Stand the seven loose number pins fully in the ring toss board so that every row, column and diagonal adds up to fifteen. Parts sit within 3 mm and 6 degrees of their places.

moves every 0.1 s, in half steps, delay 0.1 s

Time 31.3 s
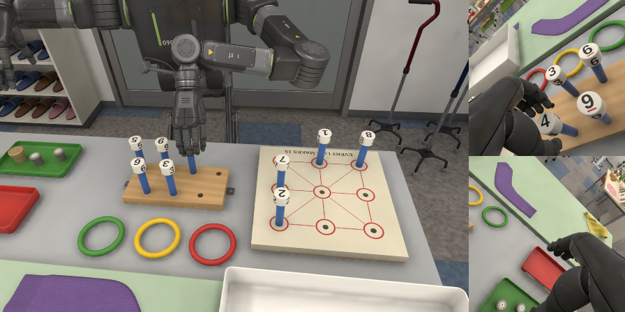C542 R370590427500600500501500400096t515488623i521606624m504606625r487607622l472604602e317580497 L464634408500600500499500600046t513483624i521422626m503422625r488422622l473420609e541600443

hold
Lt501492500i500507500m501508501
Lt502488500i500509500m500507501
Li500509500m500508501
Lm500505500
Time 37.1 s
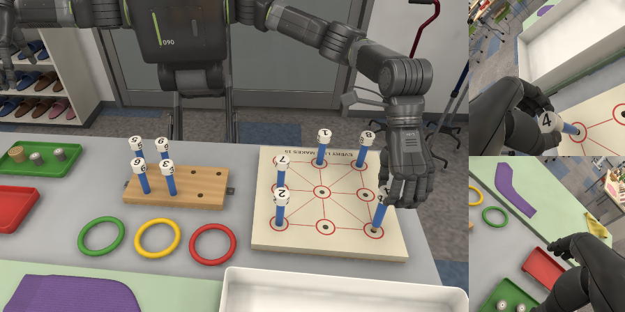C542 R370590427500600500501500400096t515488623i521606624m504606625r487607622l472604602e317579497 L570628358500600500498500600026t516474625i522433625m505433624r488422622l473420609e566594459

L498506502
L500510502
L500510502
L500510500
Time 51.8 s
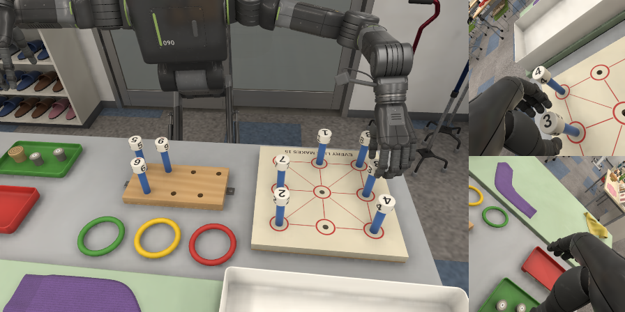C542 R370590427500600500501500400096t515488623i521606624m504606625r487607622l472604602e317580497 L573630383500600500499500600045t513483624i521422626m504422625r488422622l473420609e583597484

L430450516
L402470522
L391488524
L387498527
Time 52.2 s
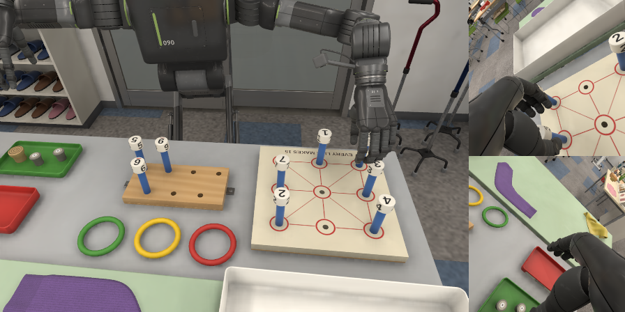C542 R370590427500600500501500400096t515488623i521606624m504606625r487607622l472604602e317580497 L559622387500600500498500600045t513483624i521422626m504422625r488422622l473420609e583595483

L385500527
L385498527e483502469
L385498525e478500462
L387498525
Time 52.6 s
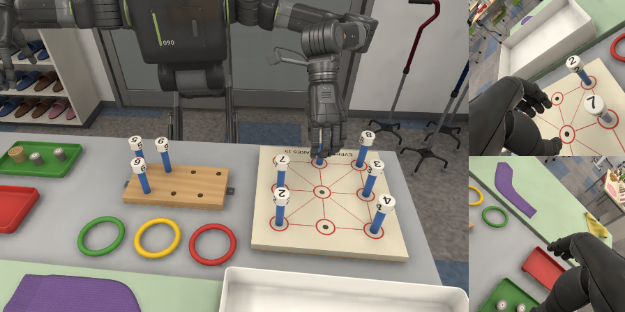C542 R370590427500600500501500400096t515488623i521606624m504606625r487607622l472604602e317580497 L536622392500600500498500600045t513483624i521422626m504422625r488422622l473420609e580596479

L387500527
L385500527
L385498525
L385498525
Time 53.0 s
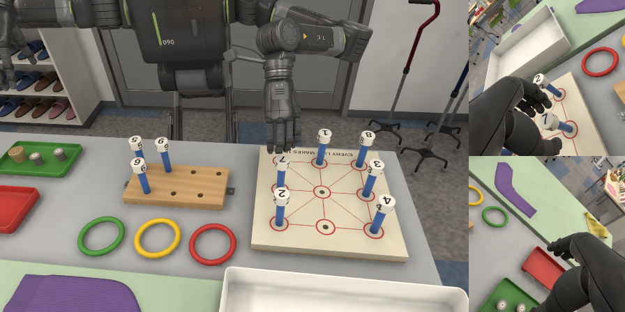C542 R370590427500600500501500400096t515488623i521606624m504606625r487607622l472604602e317579497 L513622397500600500498500600045t513483624i521422626m504422625r488422622l473420609e574597469

L385498527e440500435
L387498527
L387498527
L387498527
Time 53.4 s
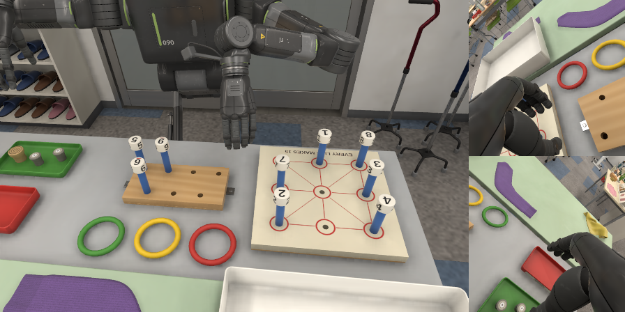C542 R370590427500600500501500400096t515488623i521606624m504606625r487607622l472604602e317579497 L489622401500600500498500600045t513483624i521422626m504422625r488422622l473420609e562598456

L387498527
L387498527e404494448
L387500527e405476454
L389500526e408462459
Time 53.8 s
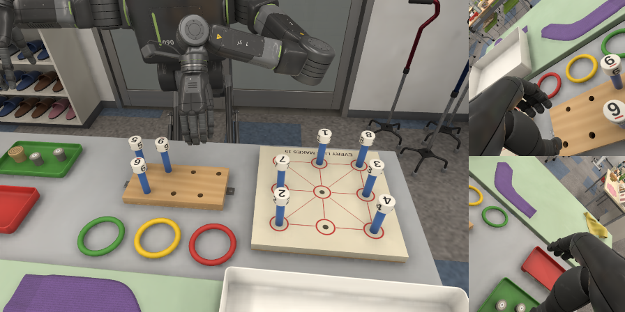C542 R370590427500600500501500400096t515488623i521606624m504606625r487607622l472604602e317579497 L463623407500600500499500600045t513483624i521422626m504422625r488422622l473420609e539597441

L397506525e412454467
L424528517e437478480
L457548511e466508493
L485552507
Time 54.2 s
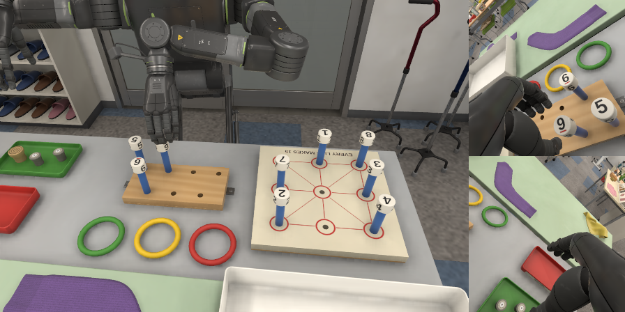C542 R369590427500600500501500400096t515488623i521606624m504606625r487607622l472604602e317579497 L448626410501600500498500600045t513483624i521422626m504422625r488422622l473420609e527591437

L499540504
L500522502
hold
hold
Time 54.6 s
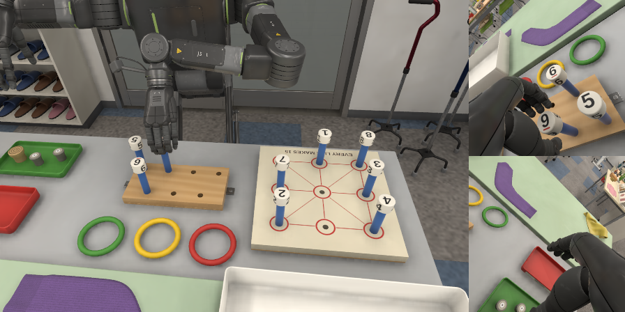C542 R370590427500600500501500400096t515488623i521606624m504606625r487607622l472604602e317579497 L447634411500600500498500600045t513483624i521422626m504422625r488422622l473420609e525596437

hold
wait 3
L504498501
hold
hold
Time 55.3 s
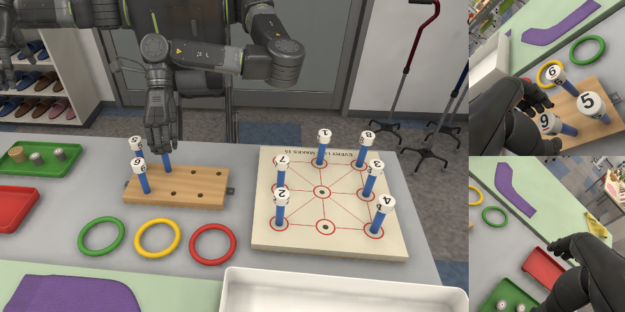C542 R370590427500600500501500400096t515488623i521606624m504606625r487607622l472604602e317579497 L447634411500600500499500600045t513483624i521422626m504422625r488422622l473420609e525596437

hold
Lt501489500i500508500m500508500
hold
Li500509500m500508500
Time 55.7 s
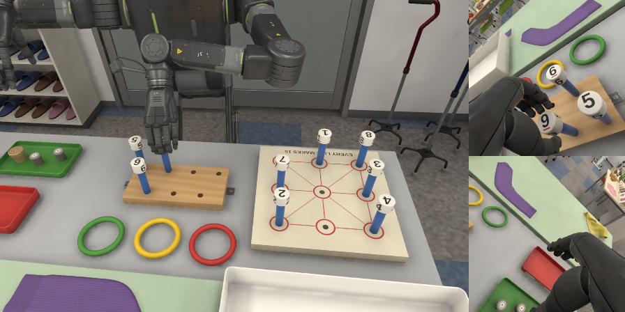C542 R370590427500600500501500400096t515488623i521606624m504606625r487607622l472604602e317579497 L447634411500600500499500600036t514477625i521426626m504426625r488422622l473420609e526596437

Lm500504500
Lt501496500i500505500m499504500
Lt502493499i499506499m499506499
Lt502490498i499507498m499507498
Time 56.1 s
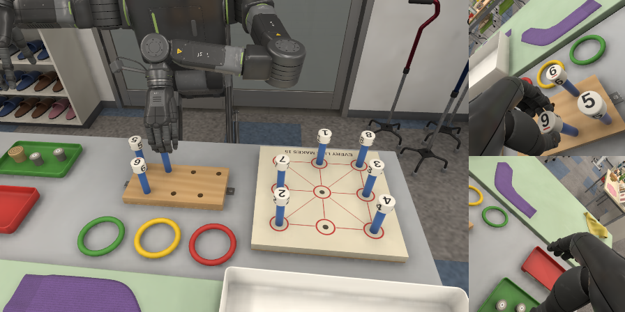C542 R370590427500600500501500400096t515488623i521606624m504606625r487607622l472604602e317579497 L447634411500600500499500600027t515474625i521432626m503432626r488422622l473420609e526596437

Lm500507498
Lm501506498
Lt501489498i500506498m502505498
hold
hold
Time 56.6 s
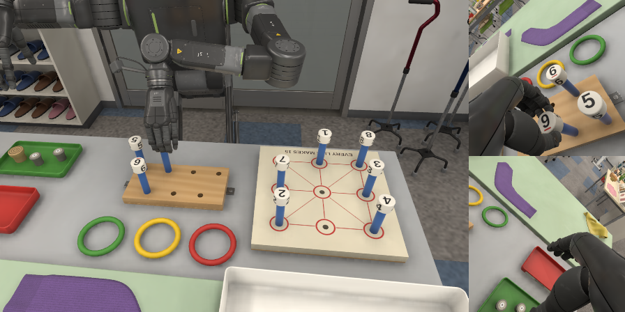C542 R370590427500600500501500400096t515488623i521606624m504606625r487607622l472604602e317579497 L447634411500600500499500600026t516474625i521433625m504434625r488422622l473420609e526596437

L502476502
L506452501
L526428497
L551420490
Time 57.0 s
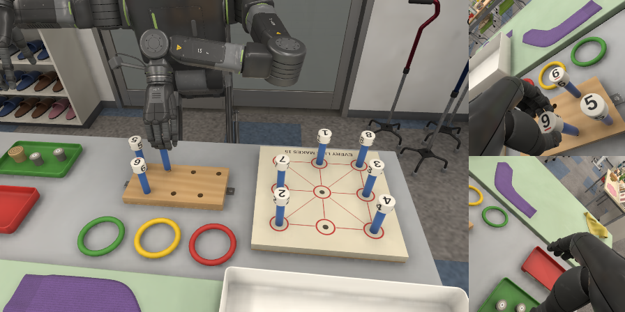C542 R370590427500600500501500400096t515488623i521606624m504606625r487607622l472604602e317579497 L447628410500600500499500600026t516474625i521433625m505434625r488422622l473420609e527592437

L582430479e569464519
L600444472e585472528
L610454468e589482535
L609456466e583486538
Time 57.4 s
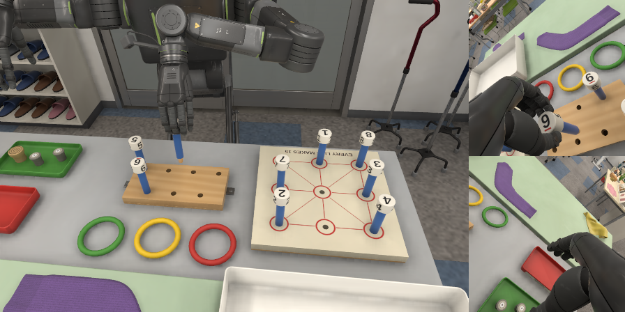C542 R370590427500600500501500400096t515488623i521606624m504606625r487607622l472604602e317579497 L461616407500600500499500600026t516474625i521433625m505434625r488422622l473420609e538587440

L607454464
L606454460
L603454457
L603456455
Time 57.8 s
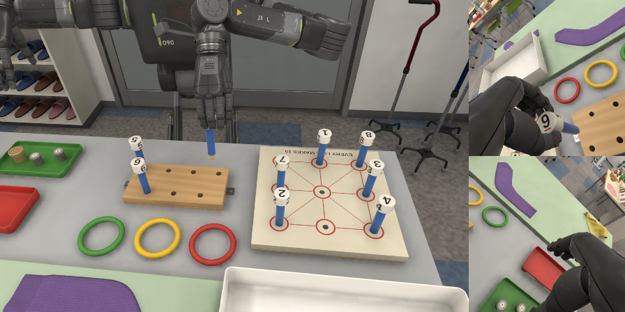C542 R370590427500600500501500400096t515488623i521606624m504606625r487607622l472604602e317580497 L485607398500600500499500600026t516474625i521433625m505434625r488422622l473420609e556584450

L605456452
L604456450e535486530
L603464446e527486525
L603476443e523492522
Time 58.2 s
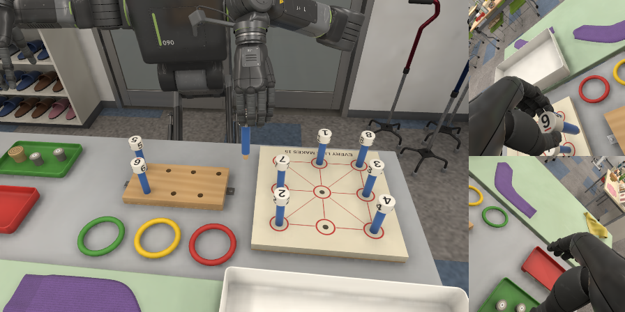C542 R370590427500600500501500400096t515488623i521606624m504606625r487607622l472604602e317579497 L506598388500600500499500600026t516474625i521433625m505434625r488422622l473420609e564582456

L598502441
L594524442
L589552443
L579568447
